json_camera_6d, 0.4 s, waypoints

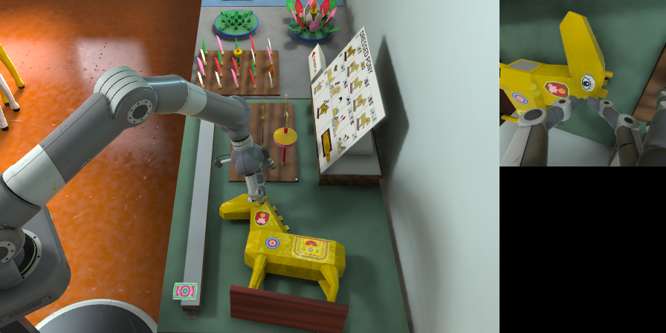R 34 82 1449, 30 82 50, 12 -55 83, 16, tips 0 -20 176, 30 125 157, 0 18 178, -30 125 157. Base. Camera 1266, -1 -63 -78
{"arm": {"position": [0.034, 0.082, 1.449], "rotation": [-0.947, 0.186, 0.261, 0.120, -0.548, 0.828], "gripper": 0.016, "thumb": [0.000, -0.020, 0.176], "index": [0.030, 0.125, 0.157], "middle": [0.000, 0.018, 0.178], "ring": [-0.030, 0.125, 0.157]}, "base": [0.000, 0.000, 0.000]}

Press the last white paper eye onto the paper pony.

{"arm": {"position": [0.034, 0.089, 1.456], "rotation": [-0.947, 0.187, 0.261, 0.120, -0.548, 0.828], "gripper": 0.016, "thumb": [0.000, -0.020, 0.176], "index": [0.030, 0.125, 0.157], "middle": [0.000, 0.019, 0.179], "ring": [-0.030, 0.125, 0.156]}, "base": [0.000, 0.000, 0.000]}
